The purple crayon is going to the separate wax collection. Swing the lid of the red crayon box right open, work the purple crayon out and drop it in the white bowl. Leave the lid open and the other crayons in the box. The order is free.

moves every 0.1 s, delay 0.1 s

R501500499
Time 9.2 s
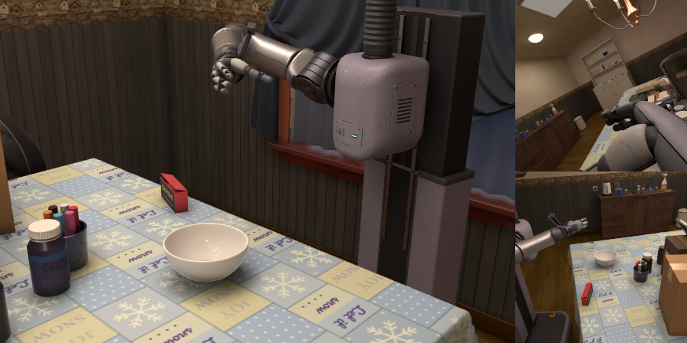C520 R496552519565515425426487434080t513490603i518589604m503590605r489590602e486550641

Rt506503501i500503499m500501500
Rt531522501i501508497m500508499r500503499
Rt549548489i503521488m500521494r499511496
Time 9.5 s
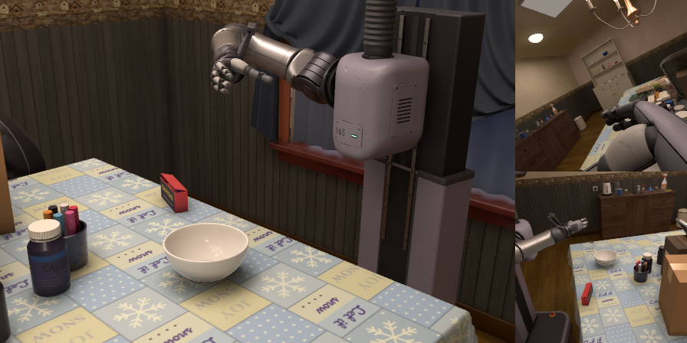C520 R496552519565515425426487433080t514490604i518589604m503590605r489590602e486550641

Rt543570472i504527481m500528489r497524487
Rt511576460i504523481m500526486r496526483
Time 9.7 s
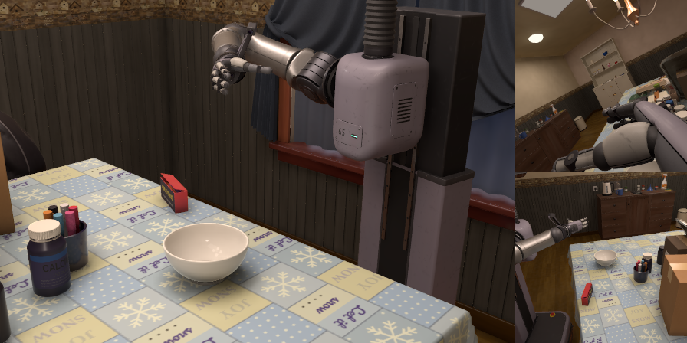C520 R496552519565515425426487433077t542508604i519597601m503598604r489594601e486550641

Rt489555468i502514486m500519486
Ri501505494r498510491
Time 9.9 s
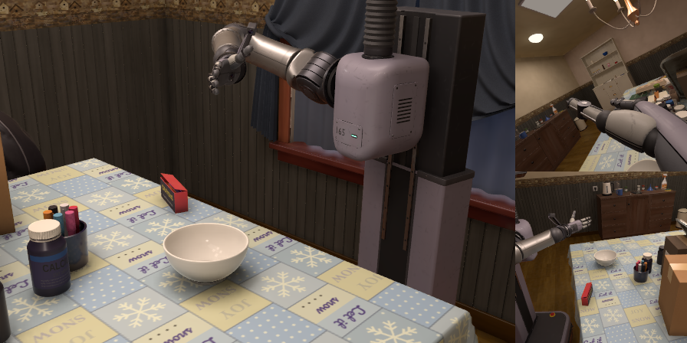C520 R496552519565515425426487433047t568556580i521615588m503618596r487612591e486550641

Rt488510496m501506494r499504495
Rt495503498i500502497m500499501r500499500
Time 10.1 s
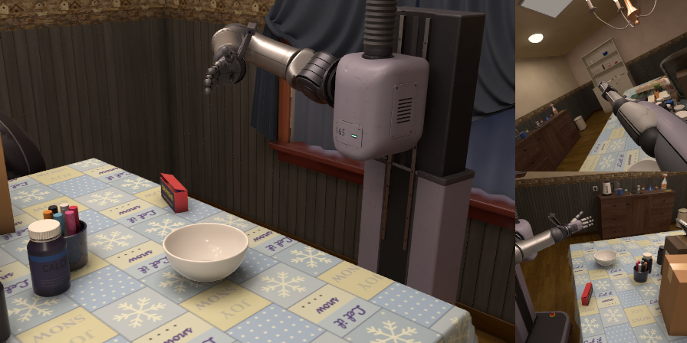C520 R496552519565515425426487433027t554582565i522619584m503627588r485620584e486550641

Rt502492505m500488510r502489510
Rt503492505m500486512r503486511
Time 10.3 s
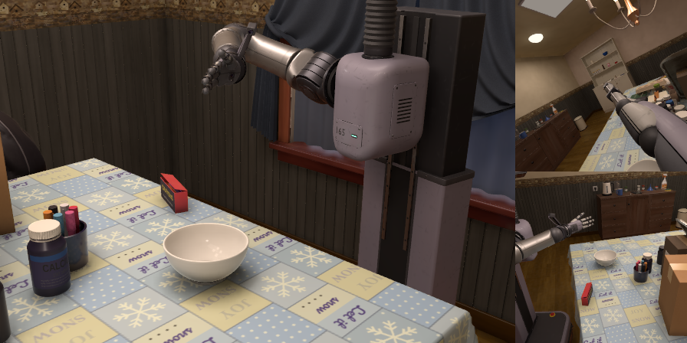C520 R496552519565515425426487433025t550585564i522618585m504628586r485620583e486550641

Rt510489505m500485511r503486511
Rt511490500m499484509r501485509
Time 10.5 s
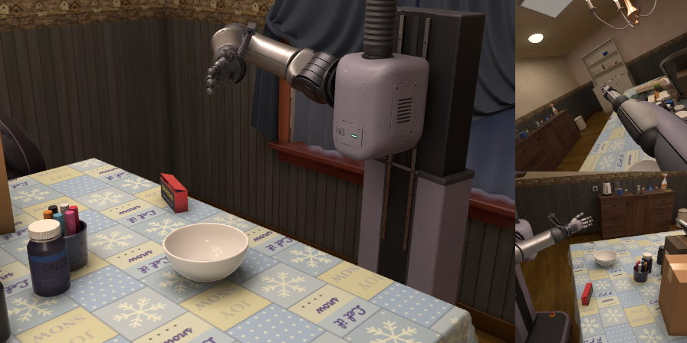C520 R496552519565515425426487433026t551580568i522618584m503619595r487612591e486550641

Rt513490499m498483508r498484508
Rt512489499m498483507r496483507
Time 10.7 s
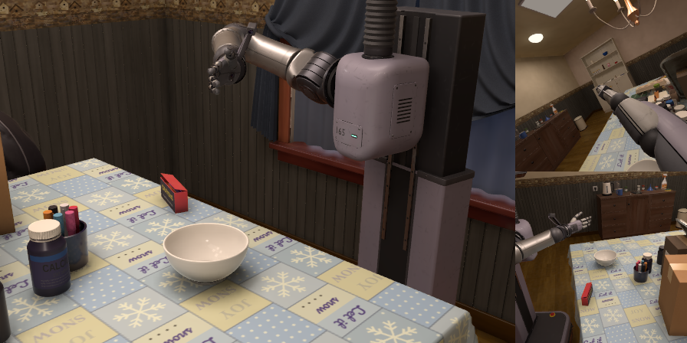C520 R496552519565515425426487433027t557575569i522618584m503610601r488604596e486550641

Rt512485502m499483505r497483505
Rt509481507m500482504r499483504
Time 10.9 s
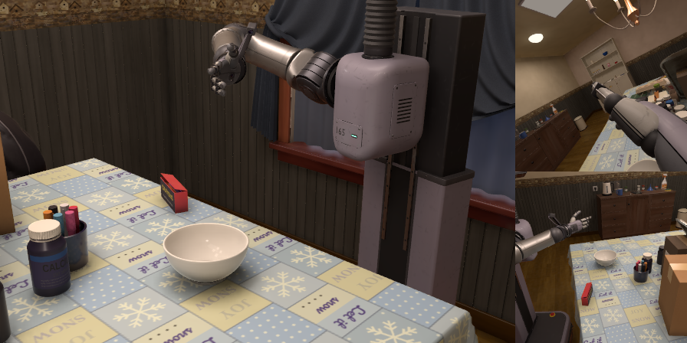C520 R496552519565515425426487433027t565569568i522618584m502599605r486593601e486550641

Rt502483511m500482502r501483502
Rt497488511m501482501r502483501
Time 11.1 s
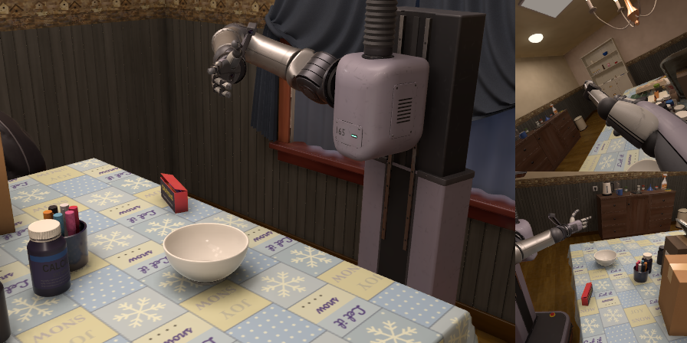C520 R496552519565515425426487433031t571559570i522618584m502588608r485582604e486550641

Rt494493509m501482499r503483499
Rt494496507m501483498r503484498
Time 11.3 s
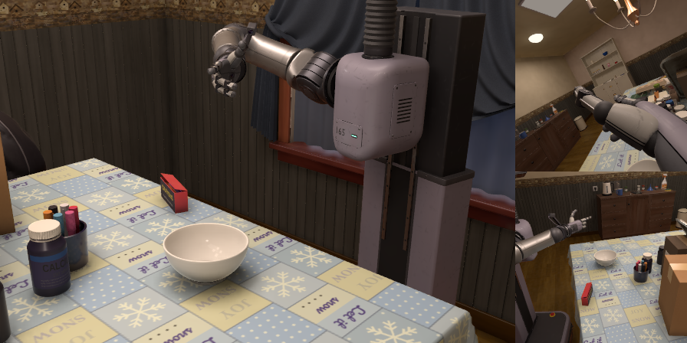C520 R496552519565515425426487433035t570550578i522618584m502577609r486572605e486550641

Rt495497505m501483497r502484497
Rt496498504m501484495r502484495
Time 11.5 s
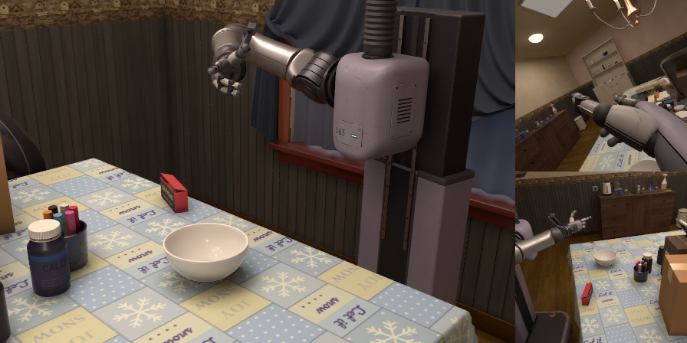C520 R496552519565515425426487433033t567547583i522619584m503565608r488561604e486550641

Rt497499503m501484494r502485494
Rt499500501m501486494r502486493
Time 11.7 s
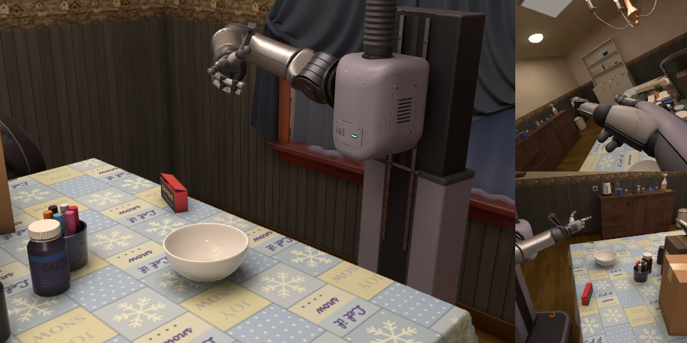C520 R496552519565515425426487433029t564545585i522619584m503555606r489551602e486550641

R501499499m500489495r502487492
Rm500493497r502487491
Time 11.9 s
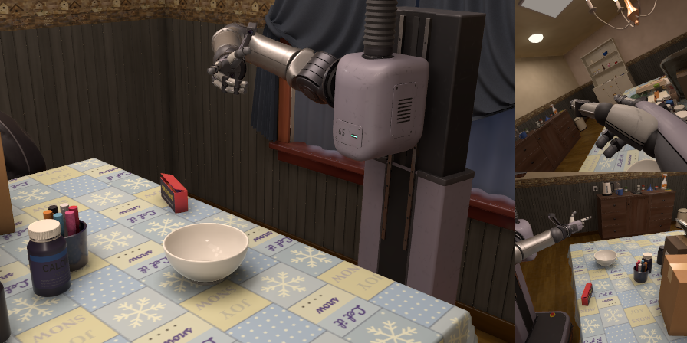C520 R496552519565515425427487433025t563545587i522619584m504546602r490542598e486550641

Rt501500499r501488490
Rr501489489
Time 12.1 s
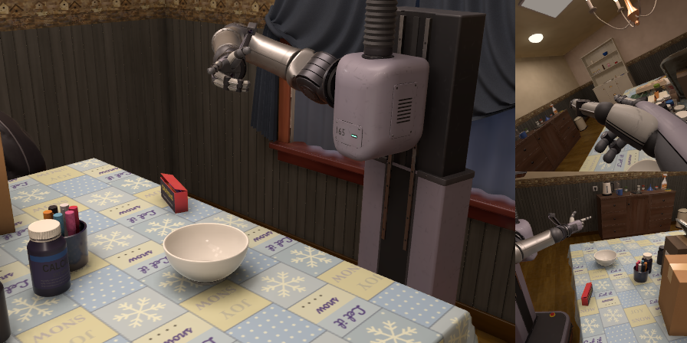C520 R496552519565515425427487433022t563545587i522619584m504540600r491534592e486550641

Rr501491489
Rr501492489
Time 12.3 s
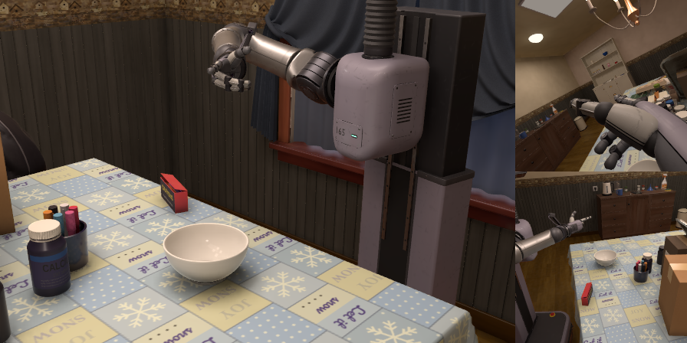C520 R496551519565515425426487433021t563545586i522619584m504539599r492527586e486550641

Rt498499501r501495490
Rt488496508r501498492
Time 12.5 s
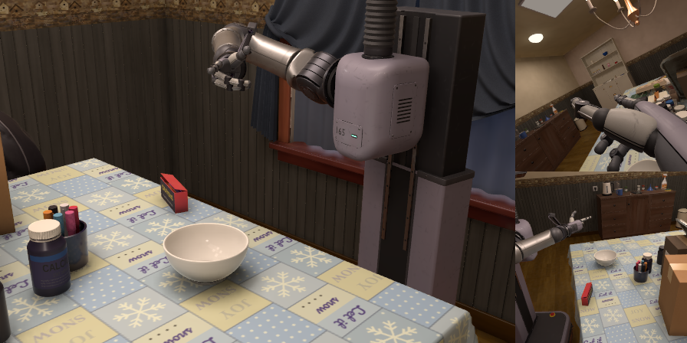C520 R496551519565515425426487433020t564546586i522619584m504539599r493522579e486550641

Rt484496510r500500494
Rt485498508r500500495
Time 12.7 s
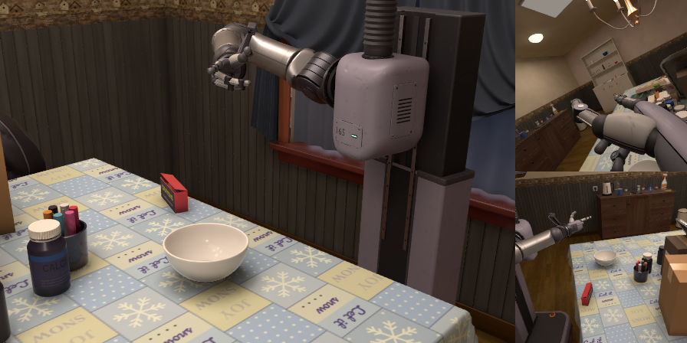C520 R496551519565515425427487433022t561544588i522619584m504539599r493519573e486550641

Rt486499505r500501495
Rt488500503r500501495
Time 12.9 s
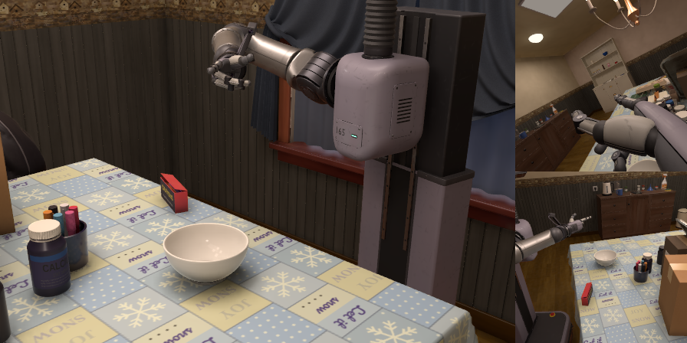C520 R496551519565515425427487433024t549542595i522619583m504539599r493520569e486550641

Rr500501495
Rt496501500r500502495
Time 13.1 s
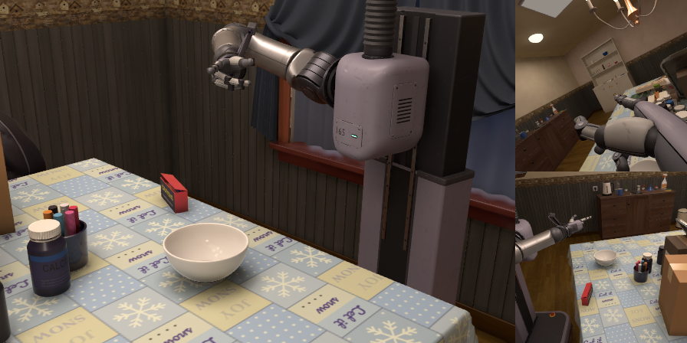C520 R496551519565515425427487433024t542542597i522619583m504539599r493520566e486550641

Rr500502496
Rr500502496e499504500
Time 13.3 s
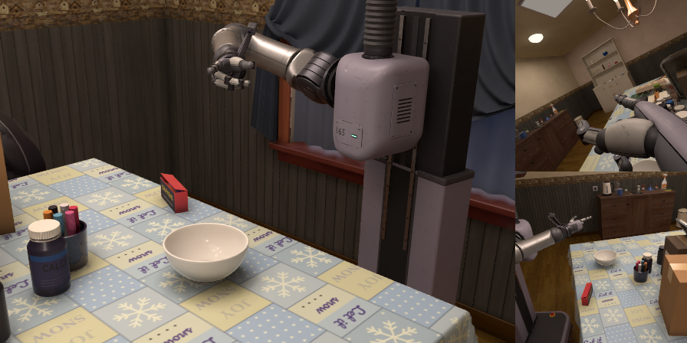C520 R496551519565515425426487433024t538542598i522619583m504539599r493521563e486550641

Rr500502496e498505500
Rr499502496e498506500
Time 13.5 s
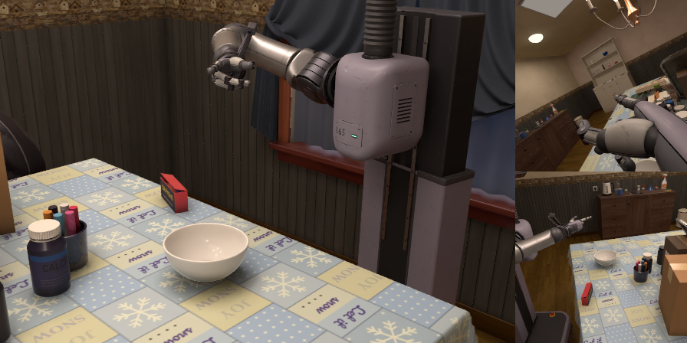C520 R496551519565515425427487433023t538543597i522619583m504539599r493522560e486550641

R500501499501501499500r499502496e499506501
R498504501503503497500r499503496e501506503
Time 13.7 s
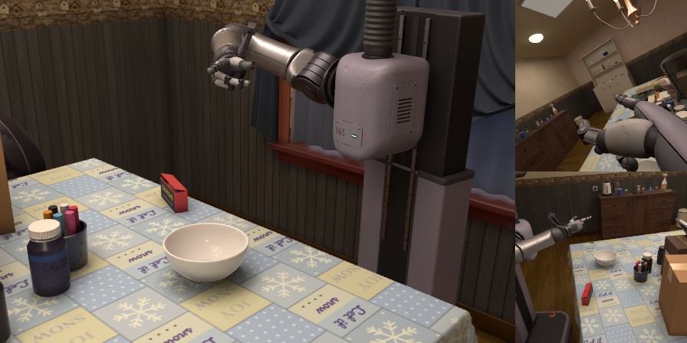C520 R496551519565515425426487433023t538543597i522619583m504539599r493524558e486550641

R496508503507506494500r500503497e503506506
R493512506511509491500r500503497
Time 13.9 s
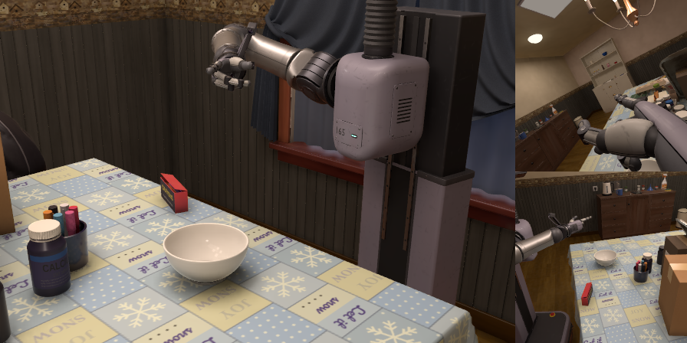C520 R496552519564514425426487434023t538543597i522620583m504539599r492525555e486550641

R492516508514511488500r500503497
R491518510515512487500r500503497
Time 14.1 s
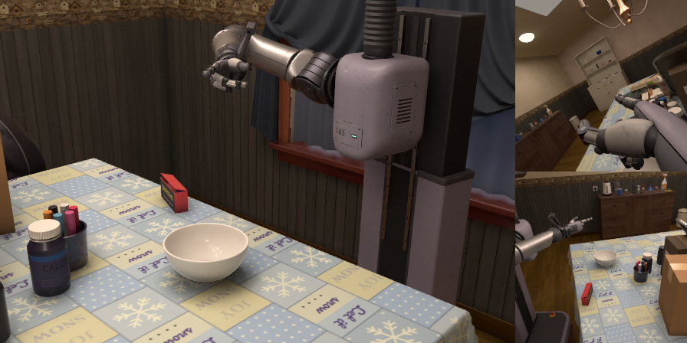C520 R494553520561515422422493437024t538543597i522620583m504539599r492527553e486551642

R490518509515513487500r500503497
R488517509515513487500
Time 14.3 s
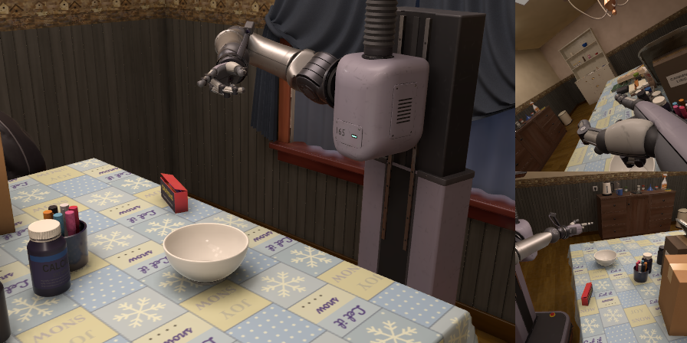C520 R493556521557517420418504443024t538543597i522620583m504539599r492529551e487552644

R488517508515513487500
R489517508514514486500
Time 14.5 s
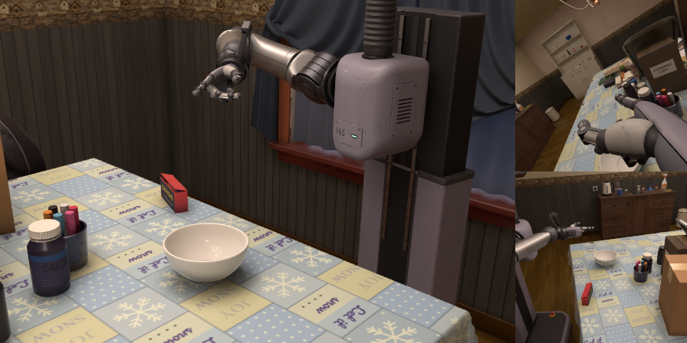C520 R491559523552520417415515450024t538543597i522620583m504539599r492531550e488553645

R489517509514514486500
R488517509514514487500
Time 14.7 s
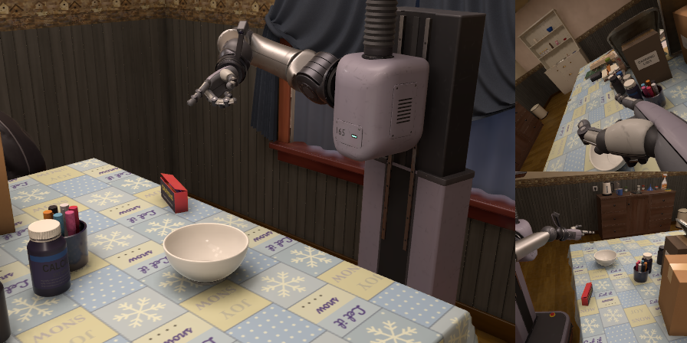C520 R488562524548523415413526458024t538543597i522620583m504539599r492531549e489553646

R488516509515514487500
R488516508515514487500
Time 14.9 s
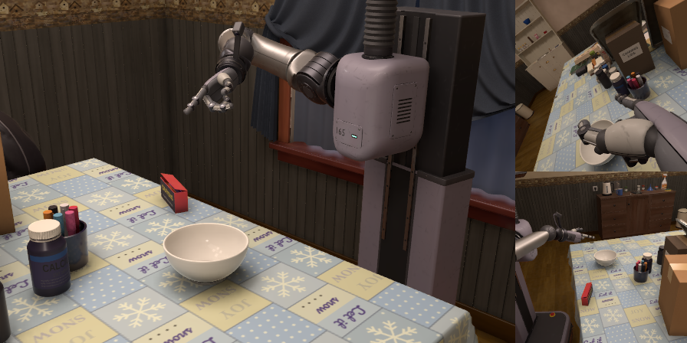C520 R486565526543526414412536468024t538543597i522620583m504539599r492531549e489552646

R488516508515514487500
R488516508514513487500
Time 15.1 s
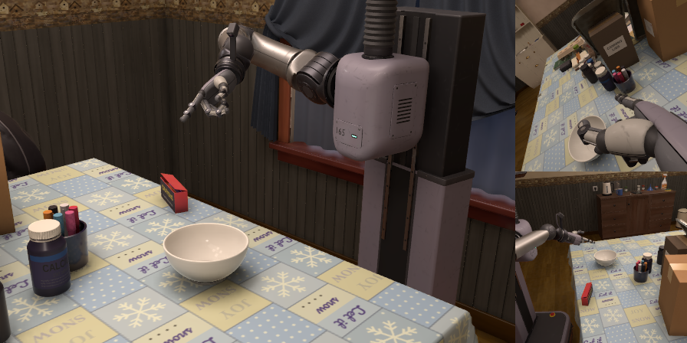C520 R484568527538531413413545478024t538543597i522620583m504539599r492531549e489551645

R488516508514513486500
R488516508514513486500
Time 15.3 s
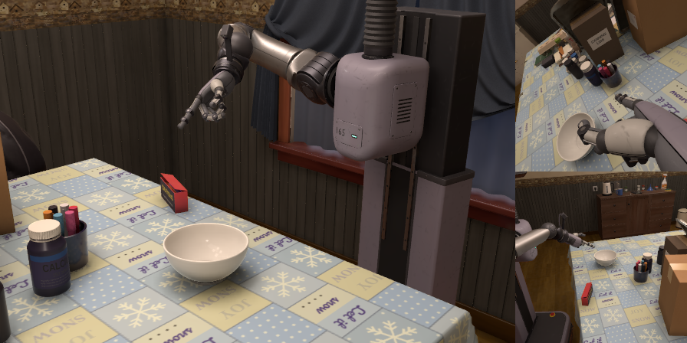C520 R482571529534535413416553489024t538543597i522620583m504539599r492531549e489549644

R488516508515514486500
R488516508515514487500
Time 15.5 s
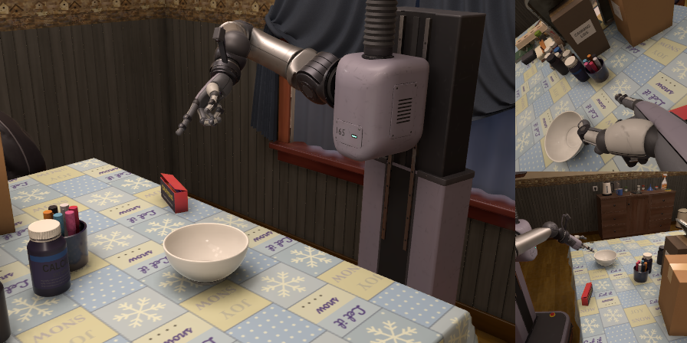C520 R479574530530540413420560499024t538543597i522620582m504539599r492531549e488548643

R488516507515514487500
R488516507514514487500
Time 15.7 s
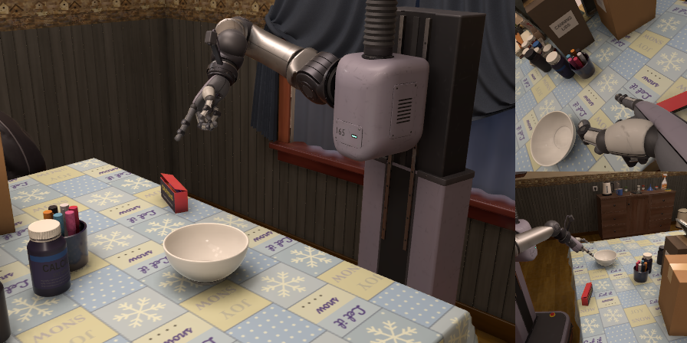C520 R477577532527545415425566511024t538543597i522620582m504539599r492531549e488545641

R487516507514514487500
R487516508514513487500
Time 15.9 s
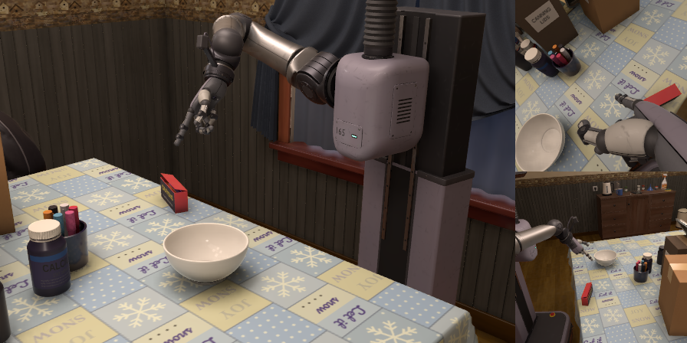C520 R475579533523550417432570522024t538543597i522620582m504539599r492531549e487543639

R487516508515513487500
R488516508515513487500
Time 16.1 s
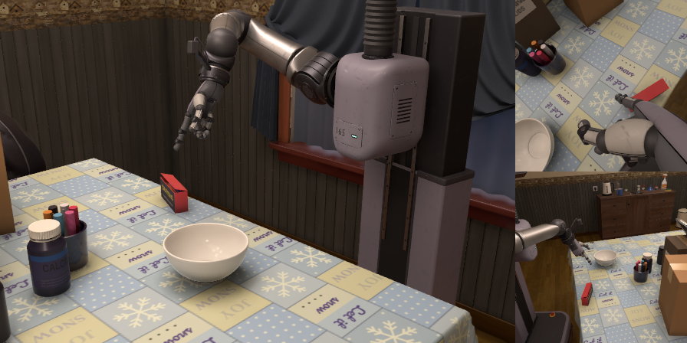C520 R472582535521555419439572533024t538543597i522620582m504539599r492531549e486540637

R488516507515514486500
R488517507514514486500
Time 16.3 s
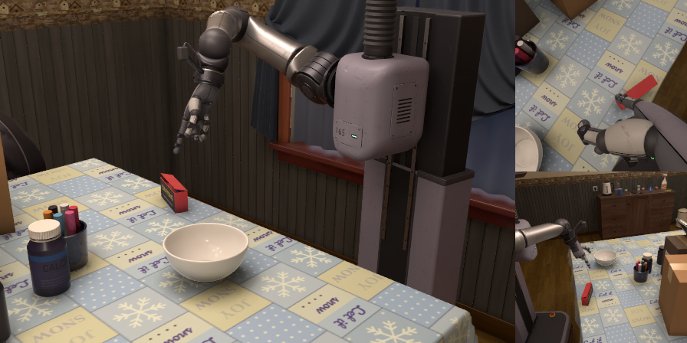C520 R470585536519560423448573544024t538543597i522620582m504539599r492531549e485538634

R488516507514513487500
R488515507514513488500
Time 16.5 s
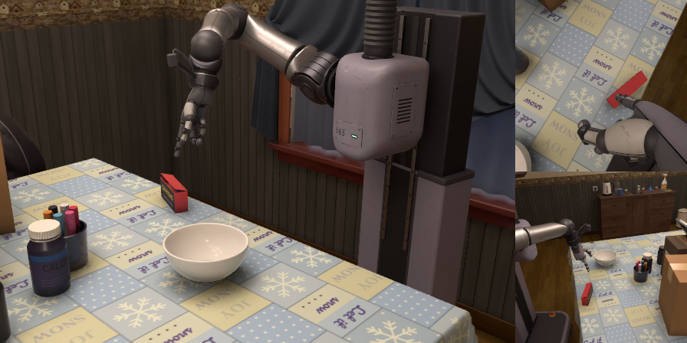C520 R468588538518565426458573554024t538543597i522620582m504539599r492531549e484536630

R489513506512511489500
R491511505510510491500
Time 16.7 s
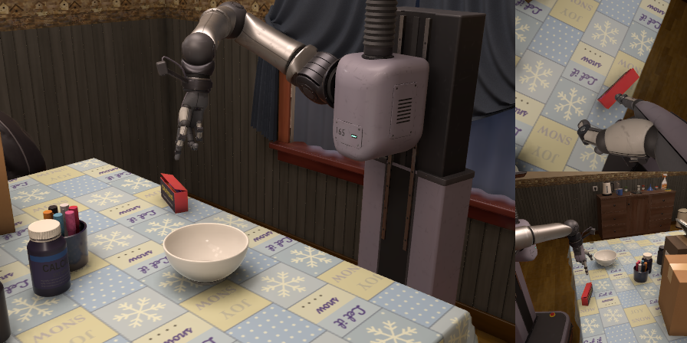C520 R466591539518569430468571562024t538543597i522620582m504539599r492531549e483535627

R494508503507507494500
hold
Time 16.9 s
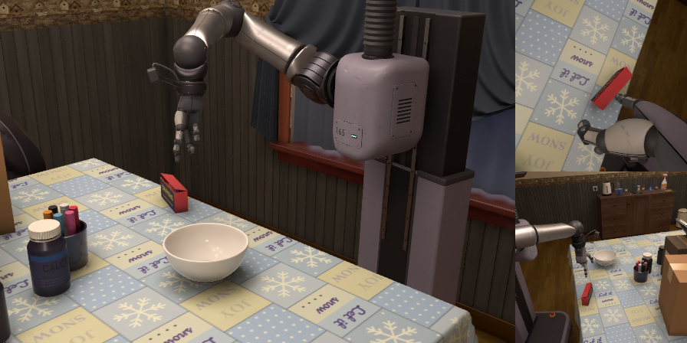C520 R464593540518573434476569568024t538543597i522620582m504539599r492531549e482534624

hold
hold
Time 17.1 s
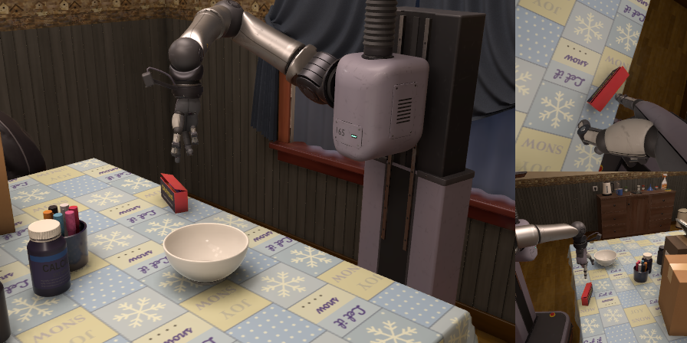C520 R463595541518574435480567571024t538543597i522620582m504539599r492531549e481534623

R501499500
hold
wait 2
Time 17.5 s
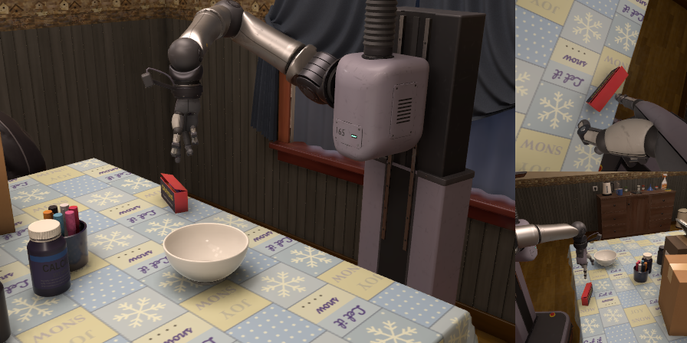C520 R463595541518574436480567572024t538543597i522620582m504539599r492531549e481534623

R496507498504503501500
R490515497508506501500
R481523495513509502500
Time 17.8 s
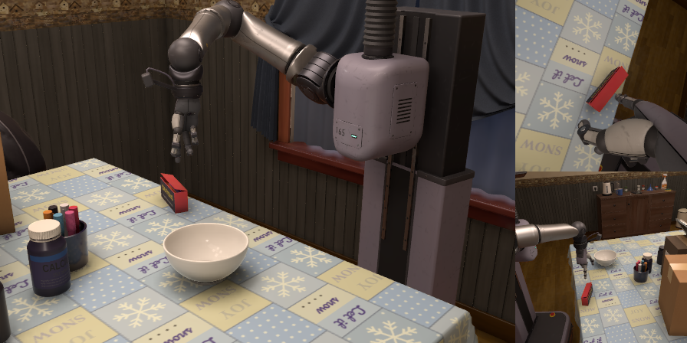C520 R463595541517575436480566572024t538543597i522620582m504539599r492531549e481534622

R473526495515510503500
R472528497514510503500
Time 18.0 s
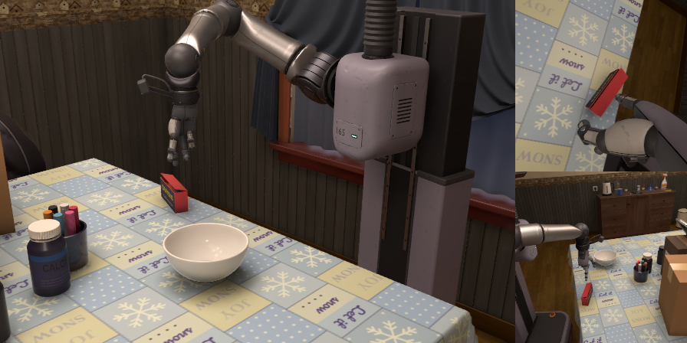C520 R460599540514579440483561577024t538543597i522620582m504539599r492531549e480533617

R476528500511508502500
R486526501507505502500
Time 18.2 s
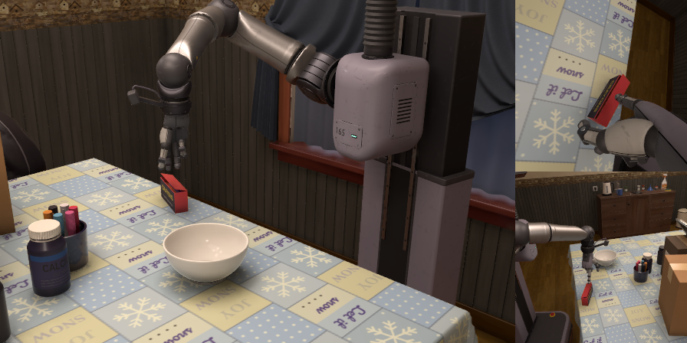C520 R455604540509584447487554583024t538543597i522620582m504539599r492531549e478533611

R495523502
R501516501
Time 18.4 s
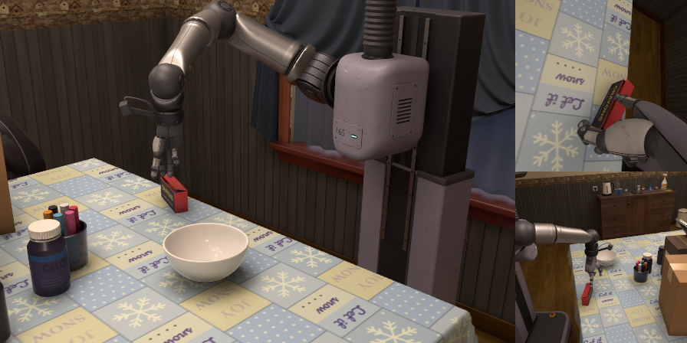C520 R451608540507587451490550586024t538543597i522620582m504539599r492531549e477534607

R503511501
R504505501
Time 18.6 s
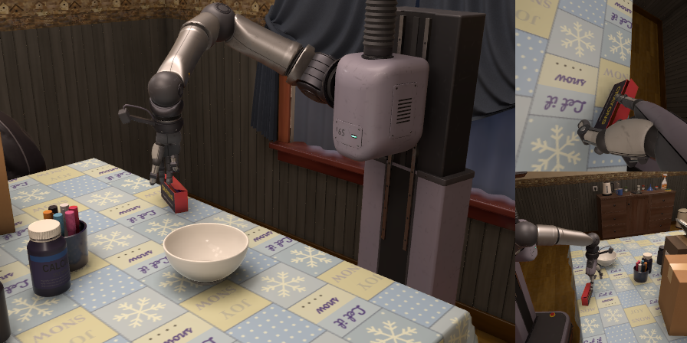C520 R451612540506587452490549587024t538543597i522620582m504539599r492531549e476535606

R505501501
R505497501
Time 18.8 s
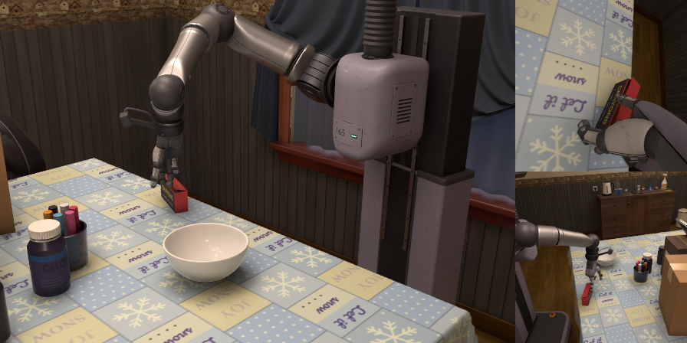C520 R452613541506587452490549587024t538543597i522620582m504539599r492531549e476535606

R505495502
R505494502
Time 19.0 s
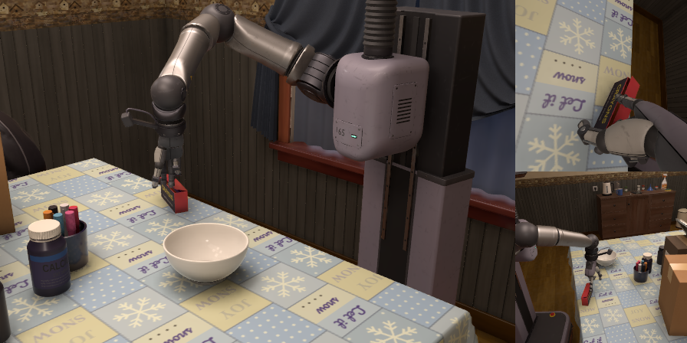C520 R452613541506587452490549587024t538543597i522620582m504539599r492531549e476535606

R505493502
R506492502
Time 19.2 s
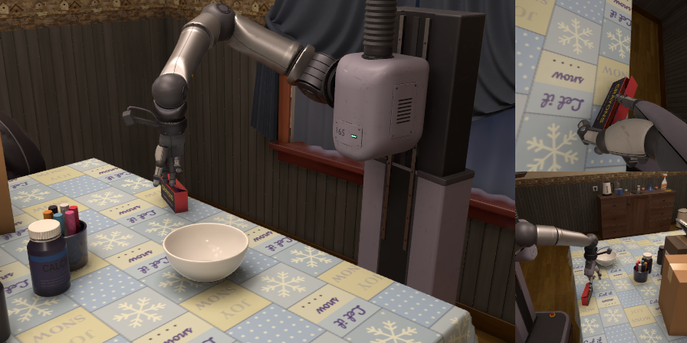C520 R453612541505587452490549587024t538543597i522620582m504539599r492531549e477535607

R506491502
R507491502
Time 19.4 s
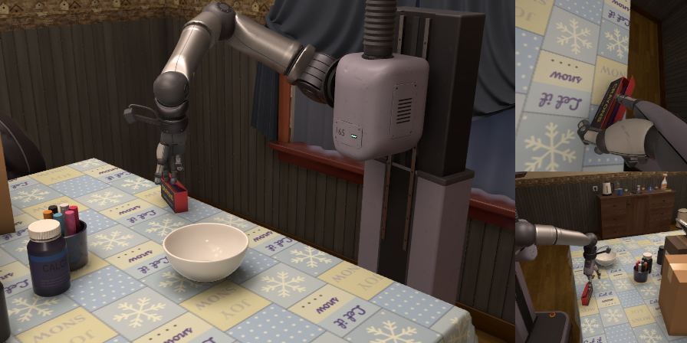C520 R454611542506587452490549587024t538543597i522620582m504539599r492531549e477534608

R509491503
R510492504
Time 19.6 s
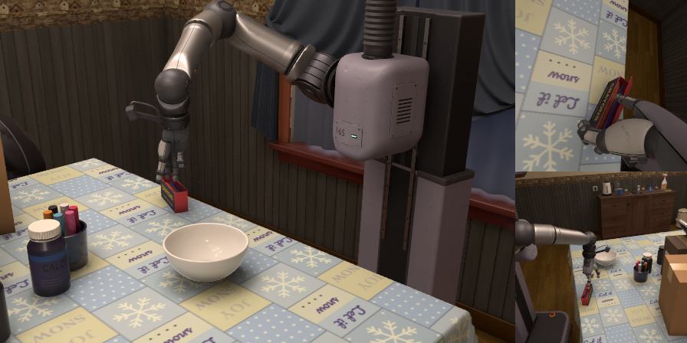C520 R454610542505587452490549587024t538543597i522620582m504539599r492531549e478533608

R510493504
R508495503
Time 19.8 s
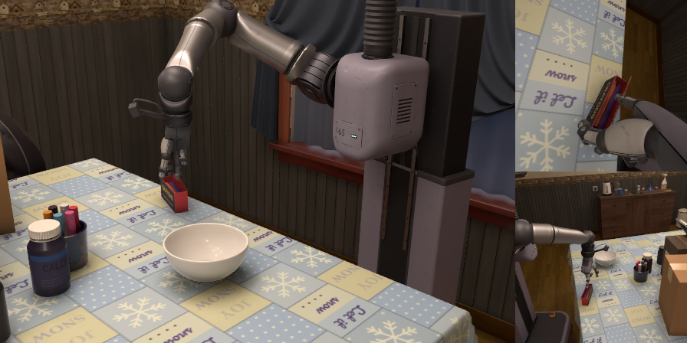C520 R456608543505587452490549587024t538543597i522620582m504539599r492531549e478533610

hold
R500500499
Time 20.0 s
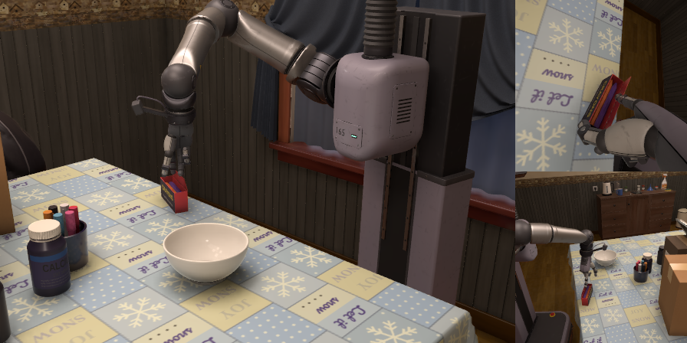C520 R457607543505587451490549587024t538543597i522620582m504539599r492531549e479532611

R495502498500501499500
R489505501500502496500
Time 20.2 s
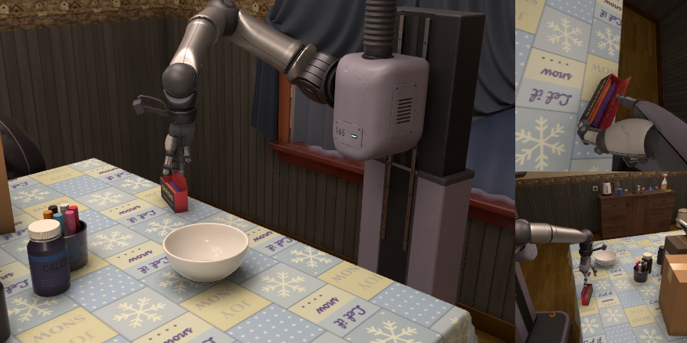C520 R458607544505587452490549587024t538543597i522620582m504539599r492531549e479532611

R486507506500504493500
R489506507
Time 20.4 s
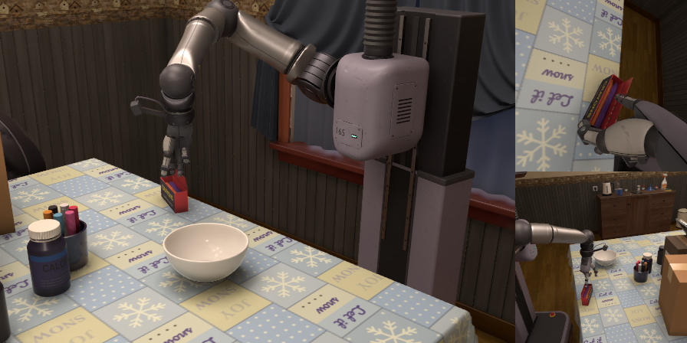C520 R456608543506587451491549587024t538543597i522620582m504539599r492531549e478533610

R494503505500502496500
hold
